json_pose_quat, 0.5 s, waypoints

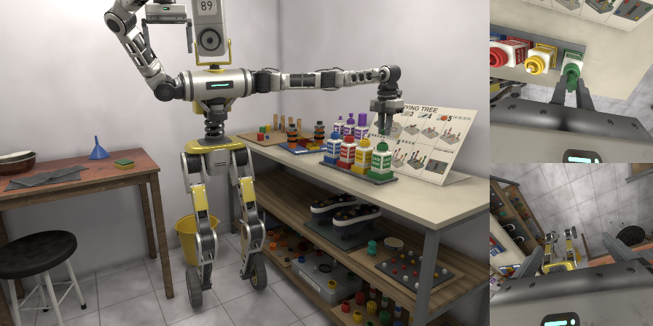R 406 -225 1291, 0 0 -100, 0 -100 0, 110. L 492 525 977, 0 1 -100, 99 12 0, 19. Base. Camera 1408 -345 1231, -90 31 -30, 33 94 -4
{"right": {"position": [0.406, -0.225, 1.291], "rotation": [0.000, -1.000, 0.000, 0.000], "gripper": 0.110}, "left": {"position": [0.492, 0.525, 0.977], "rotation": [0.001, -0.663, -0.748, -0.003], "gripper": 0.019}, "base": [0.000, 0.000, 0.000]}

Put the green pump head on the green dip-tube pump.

{"left": {"position": [0.492, 0.524, 0.971], "rotation": [0.002, -0.664, -0.748, -0.002], "gripper": 0.000}}
